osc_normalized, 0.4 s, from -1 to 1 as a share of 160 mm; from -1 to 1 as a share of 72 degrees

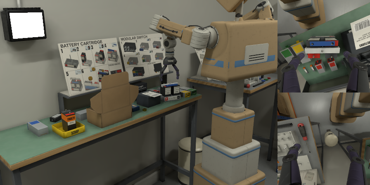R 341 -377 177, 0 0 -100, 0 100 0, 126, tips 0 -74 146, 0 74 147. L 410 172 154, 0 0 -100, 14 99 0, 111, tips 0 64 146, 0 -63 147. Base. Camera -1062 1305 602, 82 -50 -28, -52 -85 -2

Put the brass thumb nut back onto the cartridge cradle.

[-0.002, 0.001, 0.001, 0.000, 0.000, 0.000, -1.00, 0.000, 0.000, 0.000, 0.000, 0.000, 0.000, -0.091, 0.264, 0.045, 0.002, -0.002, 0.206, -0.37, 0.000, -0.045, -0.003, 0.000, 0.099, -0.001, 0.000, 0.000, 0.000]
